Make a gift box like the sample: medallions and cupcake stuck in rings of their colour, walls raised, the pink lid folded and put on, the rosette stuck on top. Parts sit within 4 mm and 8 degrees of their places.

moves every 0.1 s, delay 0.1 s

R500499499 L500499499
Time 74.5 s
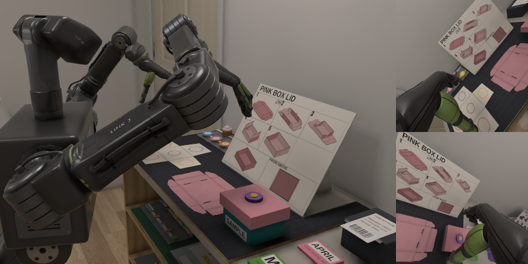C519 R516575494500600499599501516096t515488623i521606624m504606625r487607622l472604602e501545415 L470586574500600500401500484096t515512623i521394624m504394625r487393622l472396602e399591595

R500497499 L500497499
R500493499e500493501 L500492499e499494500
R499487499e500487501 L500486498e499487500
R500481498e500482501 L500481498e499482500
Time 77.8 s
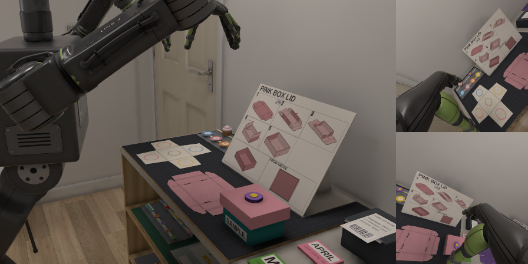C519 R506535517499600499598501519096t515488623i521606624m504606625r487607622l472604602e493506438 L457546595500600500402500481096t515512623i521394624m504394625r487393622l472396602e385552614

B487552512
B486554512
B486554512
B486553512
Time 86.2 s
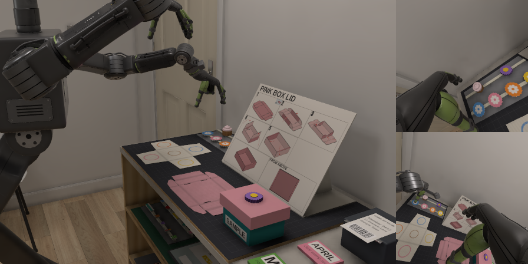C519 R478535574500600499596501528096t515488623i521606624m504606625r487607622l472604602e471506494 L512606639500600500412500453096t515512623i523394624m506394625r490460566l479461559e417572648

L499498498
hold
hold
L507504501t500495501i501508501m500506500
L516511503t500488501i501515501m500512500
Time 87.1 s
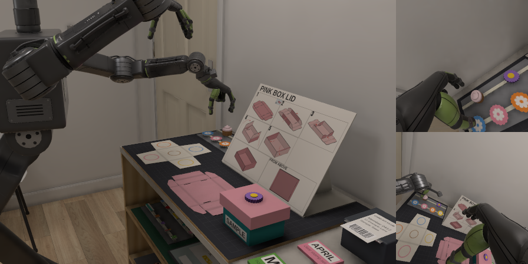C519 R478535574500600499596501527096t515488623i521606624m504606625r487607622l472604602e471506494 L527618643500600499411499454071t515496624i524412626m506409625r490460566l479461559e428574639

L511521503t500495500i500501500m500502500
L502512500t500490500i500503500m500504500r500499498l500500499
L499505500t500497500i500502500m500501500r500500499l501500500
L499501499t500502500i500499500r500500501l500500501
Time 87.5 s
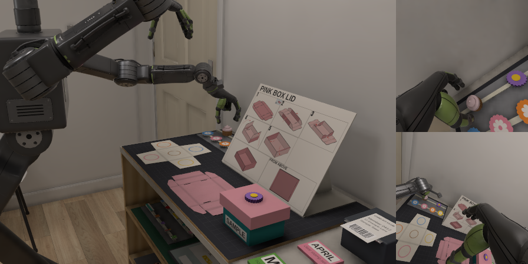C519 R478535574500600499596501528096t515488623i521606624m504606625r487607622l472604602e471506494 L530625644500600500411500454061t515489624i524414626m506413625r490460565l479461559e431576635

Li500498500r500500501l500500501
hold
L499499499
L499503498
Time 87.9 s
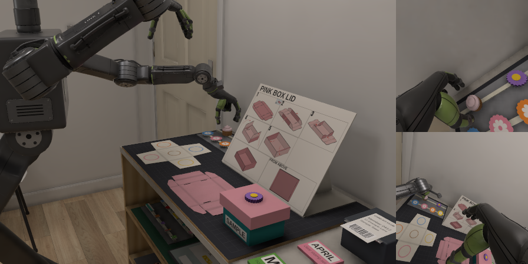C519 R478535574500600499596501528096t515488623i521606624m504606625r487607622l472604602e471506494 L530625644500600500411500454066t515493624i524413626m506412625r490460566l479461560e431576635

L499508498
L499514497
L500517497
L500516497
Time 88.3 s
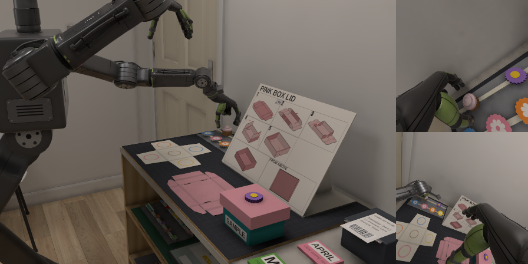C519 R478535574500600499596501528096t515488623i521606624m504606625r487607622l472604602e471506494 L530631643500600500411500454066t515494624i524412626m506412625r490460566l479461560e431578633

L499511497
L499505498
hold
hold
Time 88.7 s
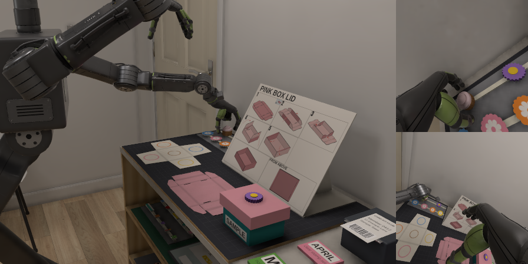C519 R478535574500600499596501528096t515488623i521606624m504606625r487607622l472604602e471506494 L530635643500600500411500454066t515494624i524412626m506412625r490460566l479461560e431580632

hold
Lt500488500i500511500m500512500
hold
Lt500488500i500511500m500512500
Lt500490500i500512500m500512500
Lt500491500i500505500m500505500
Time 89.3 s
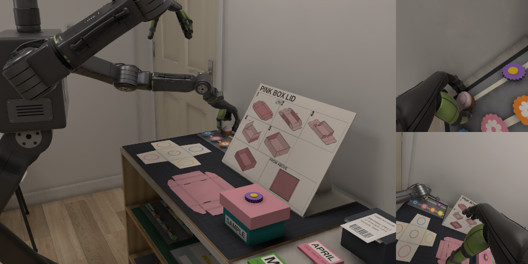C519 R478535574500600499596501528096t515488623i521606624m504606625r487607622l472604602e471506494 L530635643500600500411500454042t515482624i524424626m506425625r490460566l479461560e431580632

Lt500503500i500506500m500505500
Lt500500499i500502499m500501499
Lt501495499i499504499m500503499r500500497l500500498
Ll501500497
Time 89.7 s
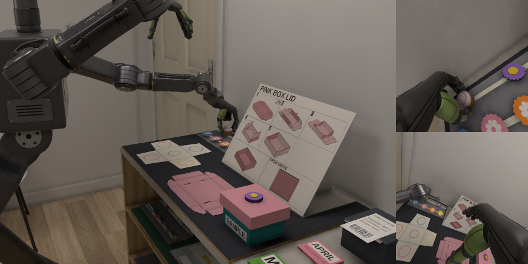C519 R478535574500600499596501528096t515488623i521606624m504606625r487607622l472604602e471506494 L530635643500600500411500454035t515481624i524430625m506430625r490460566l479461560e431580632

Lt500493499i499504499m500503499r500500497
Li500505499m500504499r500500497l501499497
Lr500500497
Lt500494499r500500497l500500498
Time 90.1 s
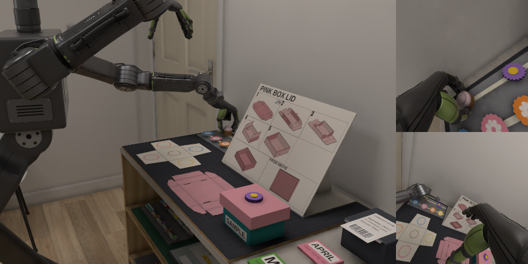C519 R478535574500600499596501528096t515488623i521606624m504606625r487607622l472604602e471506494 L530635643500600500411500454032t515478624i524431625m506431625r490460562l479460556e431580632

L498495498r500500497l500500498
L497490497
L490485491
L480484482r500499499l500499499e484500517
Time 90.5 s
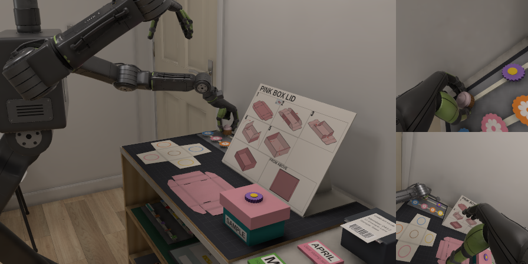C519 R478535574500600499596501528096t515488623i521606624m504606625r487607622l472604602e471506494 L529632642500600500411500454031t515478624i524432625m506432625r490460559l479460554e429580635

L468488473
L458494464
L452498459m500503499r499499499l500499499
L451500458
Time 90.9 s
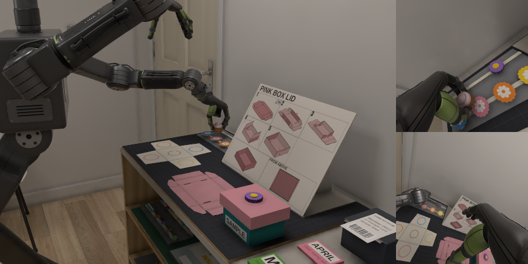C519 R478535574500600499596501528096t515488623i521606624m504606625r487607622l472604602e471506494 L515628630501600501411501454030t515477624i524432625m506432625r490459558l478459553e418583643

L451500458
L451500457499500501500e482508506
L452501458e486507504
L454502459e489509500
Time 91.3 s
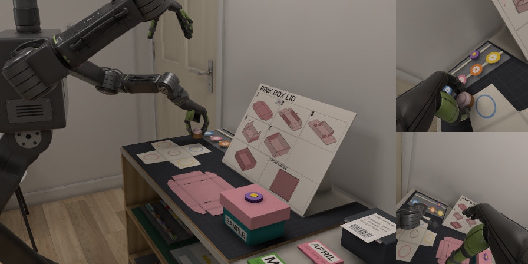C519 R478535574499600499596501528096t515488623i521606624m504606625r487607622l472604602e471506494 L494628612501600500412501453030t515477624i524432625m506433624r490458558l478458552e409587646

L460506465
L471510474
L482513483
L492512492
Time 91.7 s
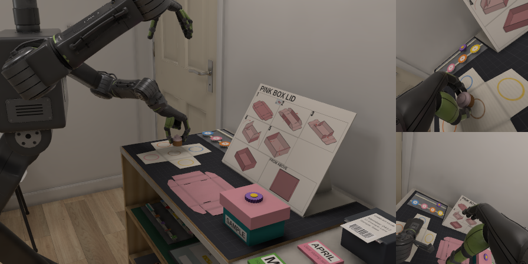C519 R478535574500600499596501528096t515488623i521606624m504606625r487607622l472604602e471506494 L480632599501600500412501453030t515477624i524433625m506433624r490458558l478458552e406592644

L497509497
hold
hold
hold
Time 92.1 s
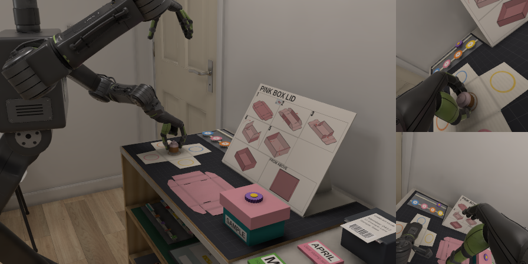C519 R478535574500600499596501528096t515488623i521606624m504606625r487607622l472604602e471506494 L479635598500600500412500453030t515477624i524433625m506433624r490458558l478458552e405593644

L501501500
L502503500
L501504500
L500504500
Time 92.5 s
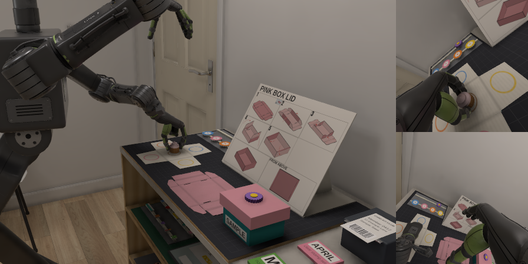C519 R478535574500600499596501528096t515488623i521606624m504606625r487607622l472604602e471506494 L479637598500600500411500453029t515477624i524433625m506433624r490458558l478458552e405593643

L499503499
L499501499
hold
hold
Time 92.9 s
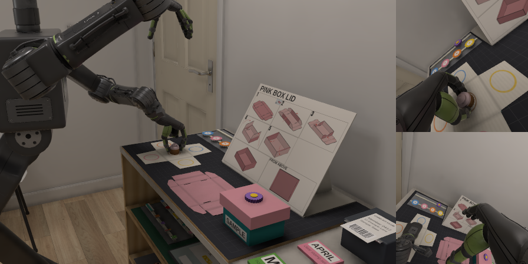C519 R478535574500600499596501528096t515488623i521606624m504606625r487607622l472604602e471506494 L479638598500600500412500453029t515477624i524433625m506433624r490458558l478458552e404594643

hold
L500500499
L500501499
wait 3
L499501499t501494499m500502500r500499500
hold
L499501499
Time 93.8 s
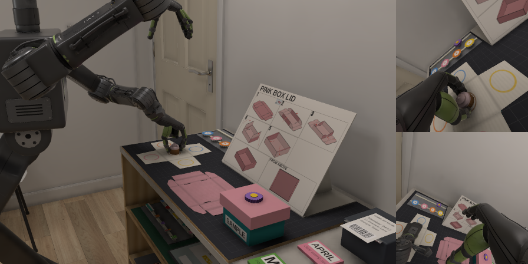C519 R478535574500600499596501528096t515488623i521606624m504606625r487607622l472604602e471506494 L479638598501600500411500453029t515477624i524433625m506433625r490458558l478458552e404594643

hold
hold
L500501499
L500502499
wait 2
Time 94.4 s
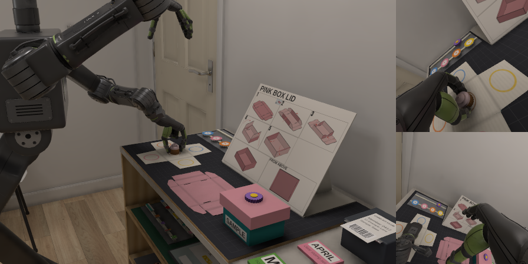C519 R478535574500600499596501528096t515488623i521606624m504606625r487607622l472604602e471506494 L479639598500600500411500453029t515477624i524433625m506434625r490458558l478458552e404594643

hold
hold
L500501499
hold
L499501499
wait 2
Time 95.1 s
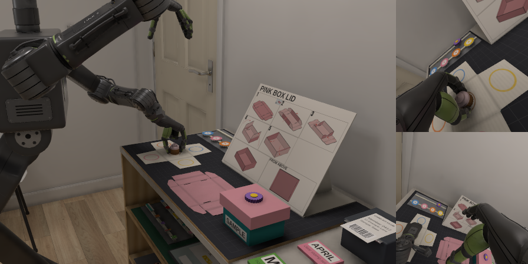C519 R478535574500600499596501528096t515488623i521606624m504606625r487607622l472604602e471506494 L479639598501600500411500453029t515477624i524433625m506433625r490458558l478458552e404594643

Lt501496500i500502500m500501500
L500499498t500499500i500501500
L500498499t500501500i500499500m500499500
L500496499t500503500i500497500m500497500
L499491499t500505500i500495500m500494500
L499484499t500516500i500482500m500481500r500502503l500501502
L499475499t500514500m500482500r500502504l501502505
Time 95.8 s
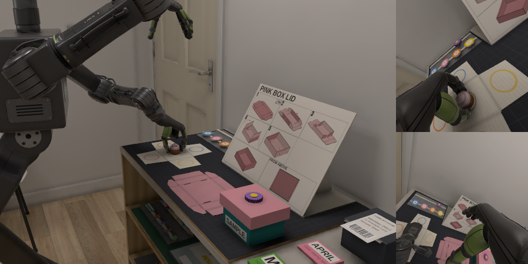C519 R478535574500600499596501528096t515488623i521606624m504606625r487607622l472604602e471506494 L479637598500600500412500453037t514481624i524429625m506429625r490458558l478458552e405593643

L499470499i500487500r500501503l500501504e509489504
L500473499r500500502l500500503e509489504
L500481499r500500502l500500502
L499490499
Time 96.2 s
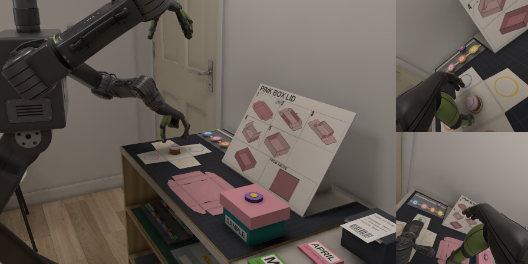C519 R478535574500600499596501528096t515488623i521606624m504606625r487607622l472604602e471506494 L479625598501600500412500453066t514494624i524413625m506413625r490459562l478460557e408589645

L499496499r500500502
Lr500500502l500500501
Lr500500502
Li500499500r500500502
Lt501502501i499496501m500505499
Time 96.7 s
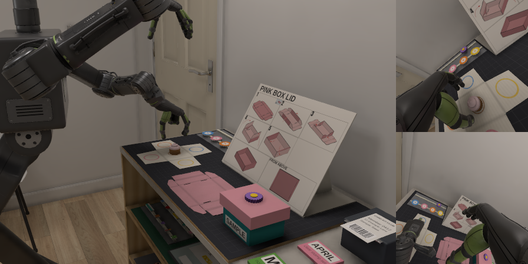C519 R478535574500600499596501528096t515488623i521606624m504606625r487607622l472604602e471506494 L479625598500600500412500453066t514494624i524413625m506413625r490459565l478460559e408589645

Lt500507501i496491501m499521491
Lt501513500i494486500m499540470l501501501
Lt500515498i493486498m500537460
Lt500511498m501521461
